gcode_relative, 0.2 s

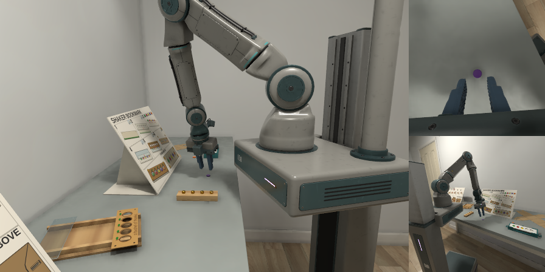R 225 -300 48, -20 -25 -95, -78 62 0, 30. Base. Camera 425 633 362, -20 -96 -20, -98 21 -3

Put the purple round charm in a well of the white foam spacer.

G91 G1 X-4.7 Y-4.9 Z-9.1
